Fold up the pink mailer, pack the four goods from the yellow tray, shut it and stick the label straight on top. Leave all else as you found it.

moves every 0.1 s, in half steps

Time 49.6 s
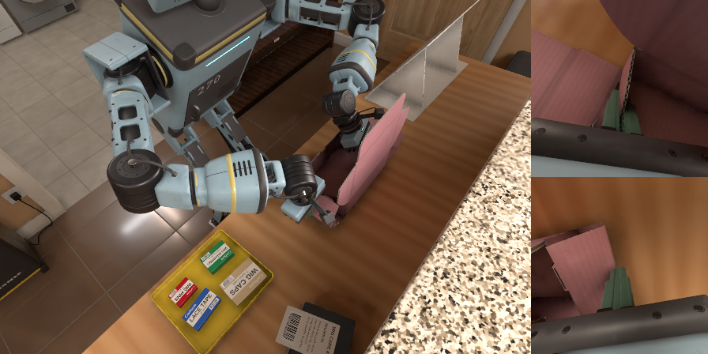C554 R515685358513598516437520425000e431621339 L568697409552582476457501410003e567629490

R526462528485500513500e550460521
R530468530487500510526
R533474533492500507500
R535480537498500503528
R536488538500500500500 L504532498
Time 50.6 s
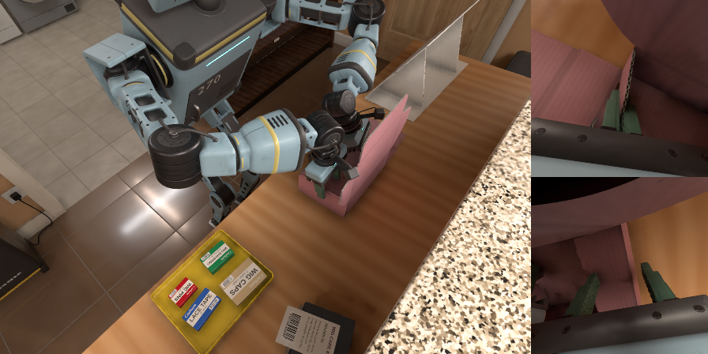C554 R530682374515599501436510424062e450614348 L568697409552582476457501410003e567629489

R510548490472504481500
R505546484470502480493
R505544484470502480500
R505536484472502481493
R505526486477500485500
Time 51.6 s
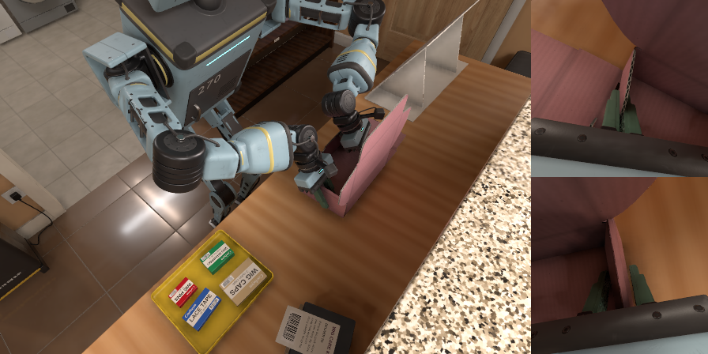C554 R530694370539587470437501422025e449617347 L568697408552582475456500410003e567629489

R501494486
R503496487497502500493
hold
R501498488497502500493
hold
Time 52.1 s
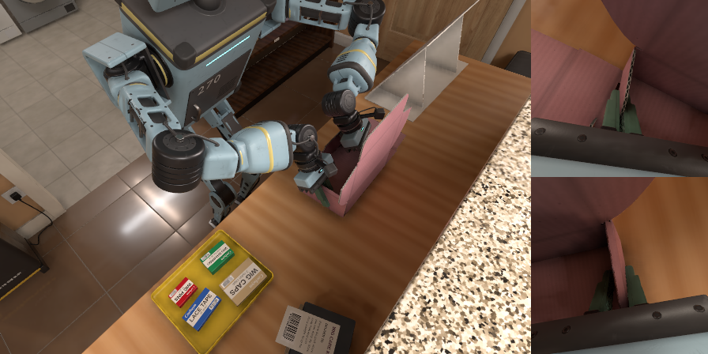C554 R530693370539587469436501423018e449617347 L568696408552582475456500410002e567629490

R503498490499502502500
R502500491499502502493
hold
hold
R503498492
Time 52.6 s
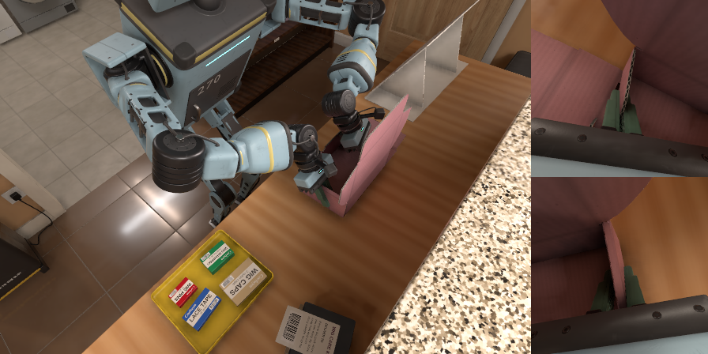C554 R530694369538587468436500423015e449617347 L568696408552582475456500410002e567629490

R503498492499500502494
hold
hold
R504500495500500500500
R505500496500500500496
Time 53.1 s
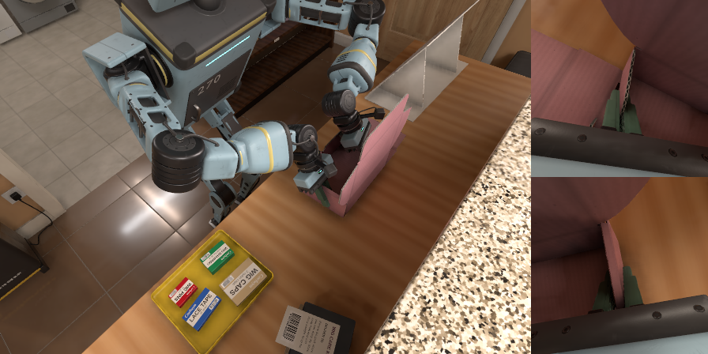C554 R530693369538587468436500424012e449617347 L568696408552582475456500410002e567629490

R505500496500500500504e502492501
R505498496
R505498496500500500504
hold
R507498498500500500504
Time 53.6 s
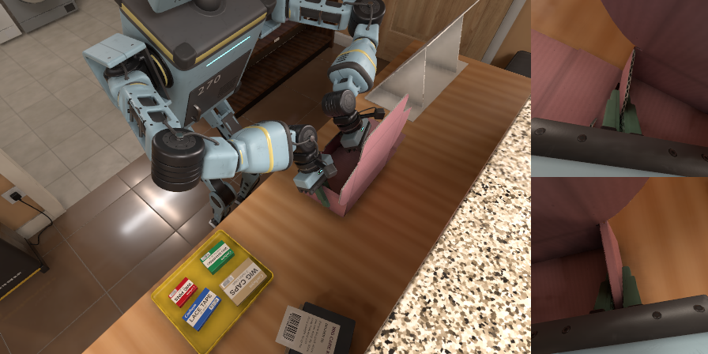C554 R530694369538587468436500424010e449616347 L568696408552582475457500410003e567629490

R507498498500500500508
R505500496
R504504495
R502510494
R504516495
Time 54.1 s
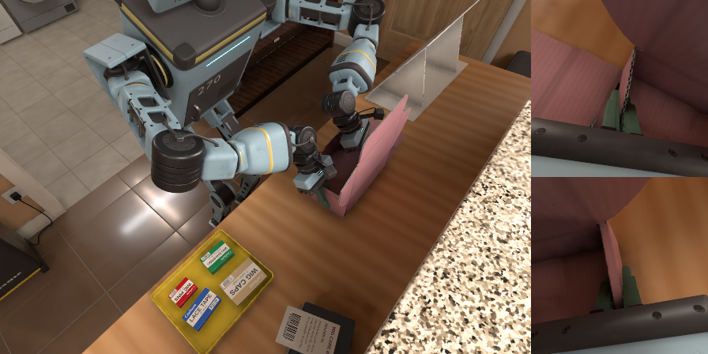C554 R530694369539587468436501423010e449617347 L568697408552582476457501410003e567629489

R504522495
R504534495
R502544497
R502552497
R504552495
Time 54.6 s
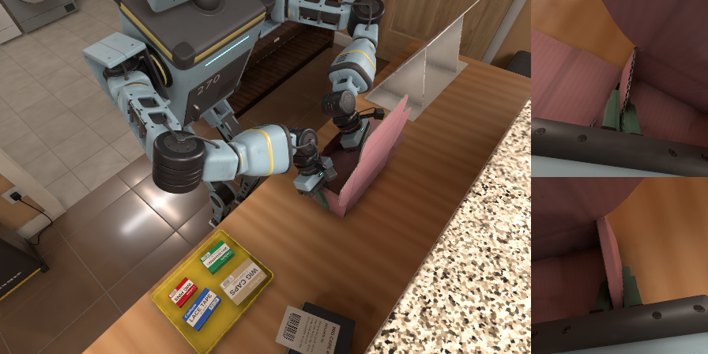C554 R530696369537588469435500424011e450618347 L568697408552582475457501410002e567629489

hold
hold
R505548494495498496510 L504534498490500493500
L504534498489500491500
hold
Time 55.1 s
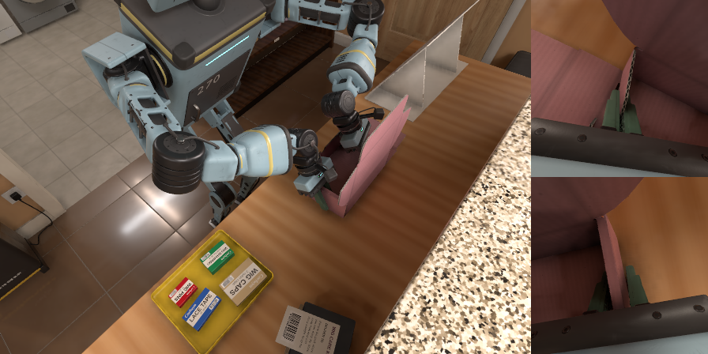C554 R530697369537588471436501423021e449619347 L568696408553581475457501410003e567629489

R505548491
hold
R505548491491502498493
hold
R505546491492502497494
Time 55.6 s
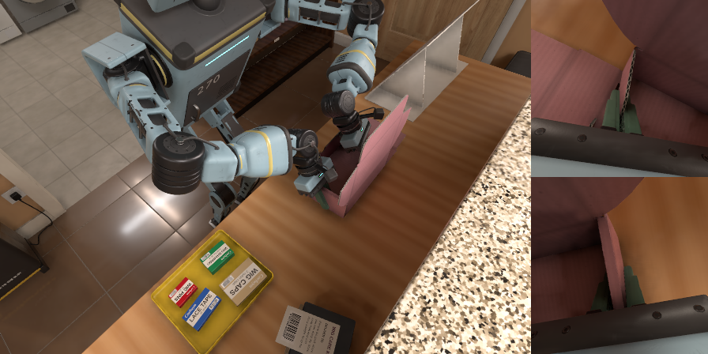C554 R530697369537588472437502423015e449619347 L568696408553581475457501410003e567630489

L503536500
hold
R503546490491502498497
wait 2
R503518490491502498493e505502504
R503496490491502498493e503488502
R506490492492500494494
R508492493493500492495
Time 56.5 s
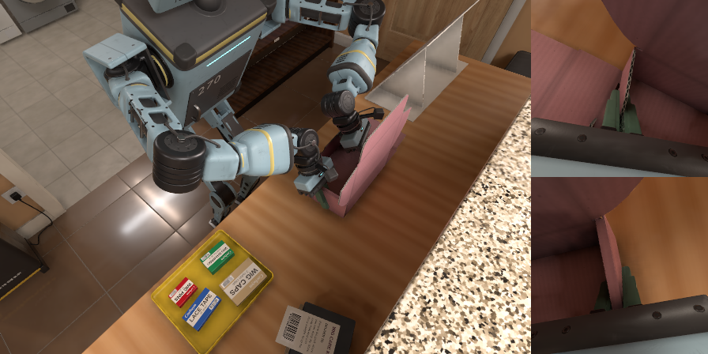C554 R529696369536589470436500423009e450617347 L568696408553581475457500410003e567629490

R508494493494500495495
R506500495
R506510495495500494500
R505522494 L503536500
R505526494
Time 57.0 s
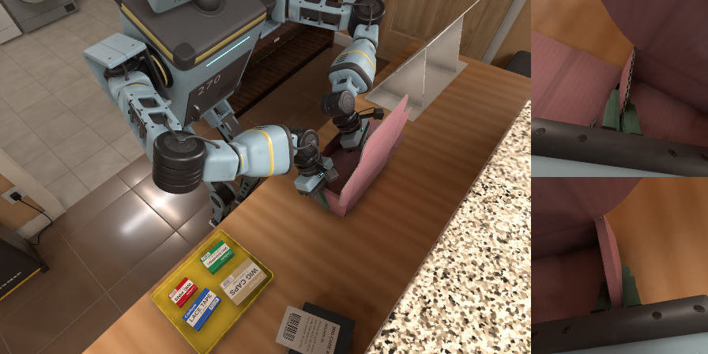C554 R530696369536588470436501423009e450618347 L568696408553581475457501410003e567629489

R505536494
hold
hold
R505546494494500495510 L503534500489500491500
R505552494494500495504 L503534500487500490500
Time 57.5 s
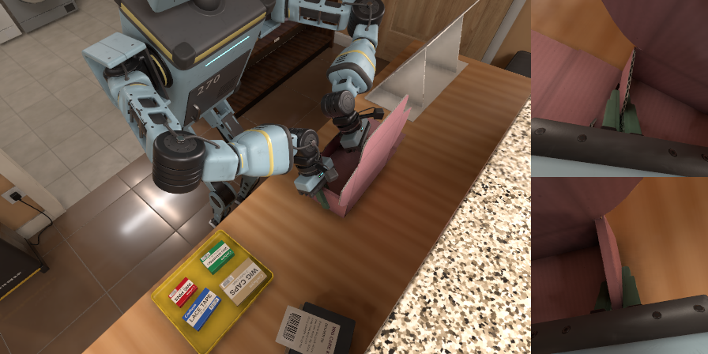C554 R530696369536588470436500423013e450618347 L568696408553581475457501410003e567630489

hold
R503550492
L503534500487500490500
hold
hold
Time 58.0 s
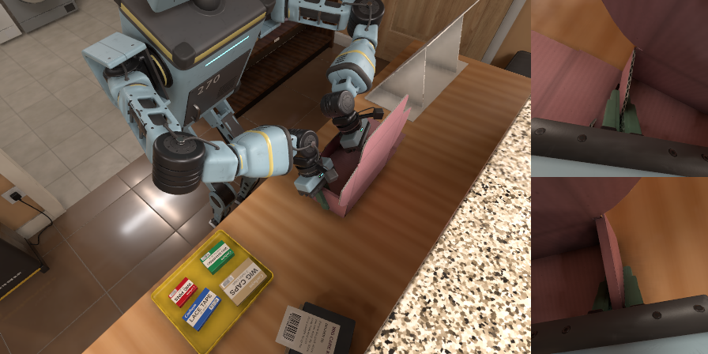C554 R530697369537588471436501423013e449619347 L568696408554581475457501410003e567630489

R503544492492502497495 L503532500487500490510
R505526494e512506507 L503520500
R506508495490502497500 L503506500
R506502495491502495497 L504504501
L502504501
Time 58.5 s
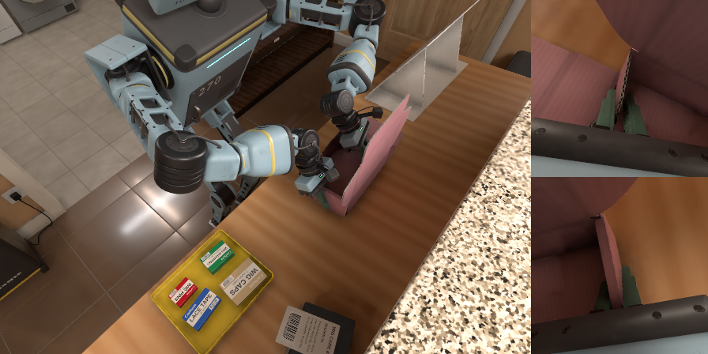C554 R530697369536588471437500422010e450618347 L569696408555579473457499410013e567630490

R502504497494504495497 L502490501e501490506
R502506497 L500470503497502500503e503482512
L501440508512512524500e508486532
L497420520531522549510e511494541
R500508500496502499500 L503418535533528558500e509484537
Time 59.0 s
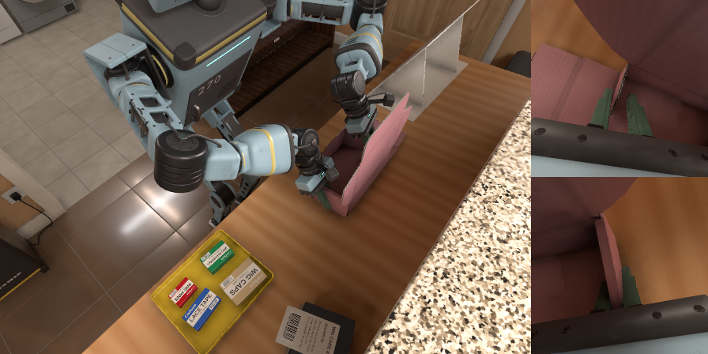C554 R531696369537587469436500423009e450617348 L568683411539589478450500413024e569626496

R498508496 L512434547529530558515
R485508481 L529470560519524547500
R470510460 L543514569512518537500
R464510452 L534562551508510526500
R461510450 L518586529505504519500
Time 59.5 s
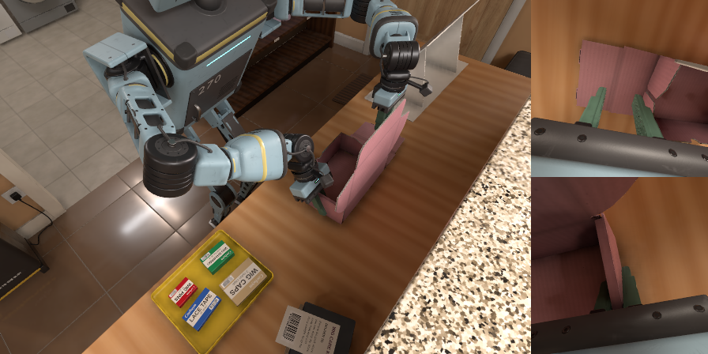C554 R526696362537587468436500424009e444617344 L576680426496599490436490424039e570627507

R461510450 L507562510
R464510452e462500484 L502524504
R476520469494500501500e485504493
R490528487493498502500e506510502
R495530494490498503500
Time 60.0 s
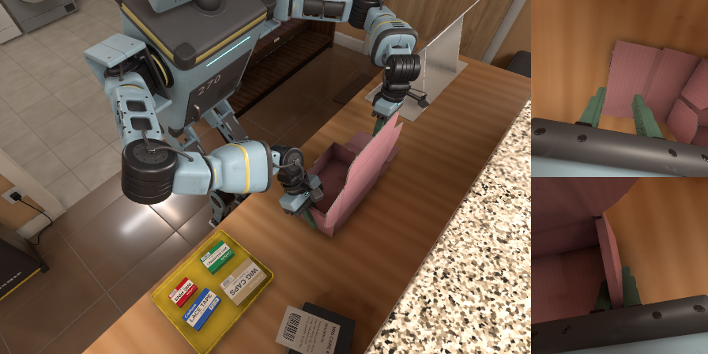C554 R520696354536588468435499424009e437616341 L576688428492599491436488424039e570631508

hold
R495528494491500498500
R495526494
hold
hold
L500500497
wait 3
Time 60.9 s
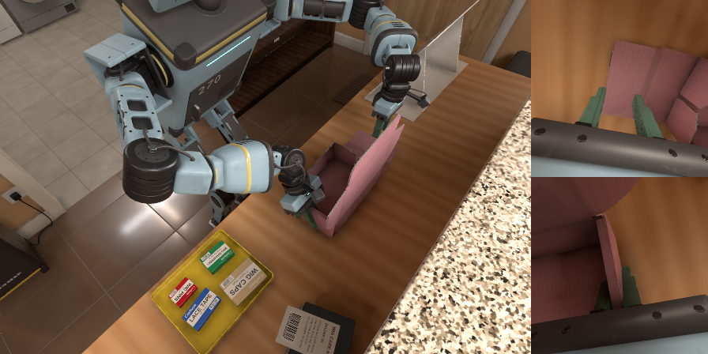C554 R520697354535588469436499423009e437616341 L576688427493599491436488424039e570631508

L508536499
L514568498500502500500
L510562497
L502534494
L496516489
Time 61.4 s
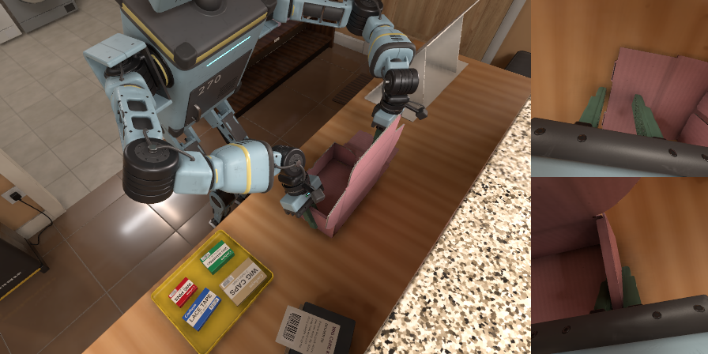C554 R520697354535588469436499423009e437616341 L578698427492599491435488425039e569636507

L491508488
L488508483
L486506482
L488502486
L491500488498502503500
